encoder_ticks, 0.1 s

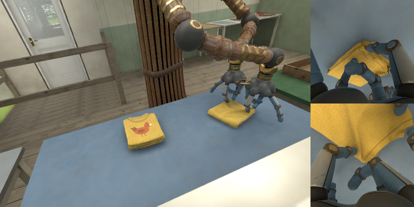R joints 33 56 -106 84 61 -77 -19, 604 -89 42, -10 -2 -99, 20 98 -4, 44, tips 0 -31 178, -26 0 113, 0 32 179, -139 0 161. L joints 33 46 -113 102 38 -75 -18, 477 -54 39, 8 -13 -99, 18 98 -11, 41, tips 0 29 177, 141 0 160, 0 -32 179, 26 0 113. Torso joints 550. Base. Camera 774 -931 586, -63 56 -54, 71 70 -11
2422,2687,839,2999,2741,1177,1833,44,0,-31,178,-26,0,113,0,32,179,-139,0,161,2422,2573,764,3205,2484,1200,1842,41,0,29,177,141,0,160,0,-32,179,26,0,113,550,0,0,2048

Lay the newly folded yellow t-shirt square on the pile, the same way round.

2419,2681,838,2987,2737,1184,1827,45,0,-32,179,-26,0,113,0,33,179,-140,0,160,2418,2569,763,3193,2480,1204,1840,41,0,29,177,140,0,160,0,-32,179,26,0,113,550,0,0,2048
